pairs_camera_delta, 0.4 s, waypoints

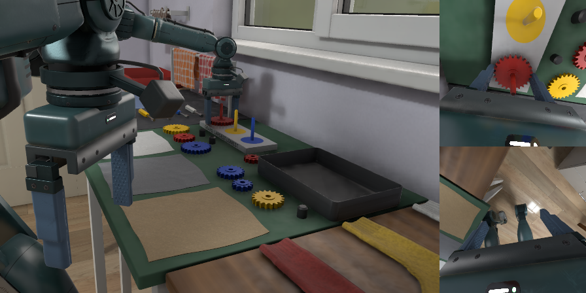R -125 73 390, -3 95 32, -23 30 -92, 110. L 4 -84 1174, -4 95 31, -90 11 -43, 75. Base. Camera 327, 3 -95 -32

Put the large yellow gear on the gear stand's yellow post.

L: position x=+0 y=+0 z=+0 grip=+14
